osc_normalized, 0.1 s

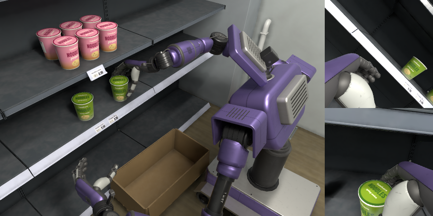R 913 369 805, 29 47 -84, 95 -24 19, 144, tips 26 -2 218, 36 171 219, 8 166 219, -22 166 213, -47 169 186. L 658 793 635, 50 -86 -12, -87 -50 -1, 140, tips 26 1 217, 37 -165 220, 7 -165 219, -22 -166 213, -48 -165 188. Camera -129 1288 1735, 48 -61 -63, -78 -63 3

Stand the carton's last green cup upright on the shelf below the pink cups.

[-0.087, -0.100, 0.013, 0.000, 0.000, 0.000, -0.91, 0.000, 0.000, 0.000, 0.007, 0.007, -0.002, 0.000, 0.000, 0.000, 0.000, 0.000, 0.000, 0.001, -0.007, 0.004, 0.000, 0.000, 0.000, 0.000, 0.000, 0.000, -0.67, 0.000, 0.000, 0.000, 0.000, 0.000, 0.000, 0.000, 0.000, 0.000, 0.000, 0.000, 0.000, 0.000, 0.000, 0.000]
